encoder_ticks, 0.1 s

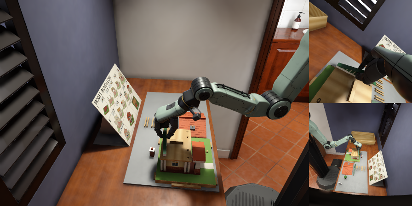R joints -29 13 102 -12 -79 18, 602 259 175, 2 0 -100, 99 16 2, 0, tips 19 43 148, 21 71 150, 8 54 75, -14 52 68. Torso joints 811. Base. Camera 419 915 809, 27 -78 -57, -95 -32 -1
1722,2200,3212,1912,1147,2248,0,19,43,148,21,71,150,8,54,75,-14,52,68,811,0,0,2048

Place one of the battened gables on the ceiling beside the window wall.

1720,2198,3212,1908,1150,2252,0,21,58,144,23,58,145,8,54,76,-14,52,68,811,0,0,2048
